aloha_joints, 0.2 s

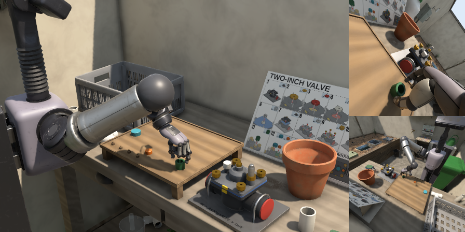R joints 131 39 47 127 87 92 -33, 411 -167 94, 0 0 -100, 34 -94 0, 26, tips 12 12 104, 13 66 105, 5 36 62, -8 34 55. Torso joints 773. Base. Camera -179 -1133 768, 47 78 -42, 85 -53 -4
[2.291, 0.673, 0.816, 2.217, 1.514, 1.598, -0.573, 0.33, 0.012, 0.012, 0.104, 0.013, 0.066, 0.105, 0.005, 0.036, 0.062, -0.008, 0.034, 0.055, 0.773, 0.000, 0.000, 0.000]

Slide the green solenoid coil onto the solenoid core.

[2.266, 0.666, 0.800, 2.219, 1.488, 1.580, -0.550, 0.33, 0.012, 0.012, 0.104, 0.013, 0.066, 0.105, 0.005, 0.036, 0.063, -0.008, 0.034, 0.056, 0.773, 0.000, 0.000, 0.000]
